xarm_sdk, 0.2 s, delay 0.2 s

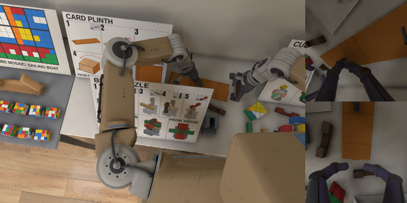R 453 -62 841, 0 17 -99, 100 2 0, 33, tips 0 -25 130, 0 24 131. L 462 109 828, 9 -42 -90, 48 81 -33, 0, tips 0 -26 137, 0 -33 156. Base. Camera 52 216 1691, 29 6 -95, 25 -97 1
right.set_servo_cartesian([453.1, -62.4, 840.6, 179.9, -9.8, 91.2])
right.set_gripper_position(219)
right.move_thumb(0.0, -25.0, 129.8)
right.move_index(0.0, 24.1, 130.7)
left.set_servo_cartesian([462.4, 109.1, 828.1, -160.0, 15.8, 155.0])
left.set_gripper_position(0)
left.move_thumb(0.0, -25.8, 136.6)
left.move_index(0.0, -33.5, 156.5)
base.move(0.0, 0.0, 0.0)

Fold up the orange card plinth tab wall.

right.set_servo_cartesian([452.9, -62.3, 840.2, 179.9, -9.8, 91.2])
right.set_gripper_position(224)
right.move_thumb(0.0, -25.0, 130.6)
right.move_index(0.0, 24.2, 130.6)
left.set_servo_cartesian([464.0, 98.1, 808.8, -159.9, 16.0, 155.1])
left.move_thumb(0.0, -31.8, 131.5)
left.move_index(0.0, -22.5, 155.5)
base.move(0.2, -0.1, 0.0)
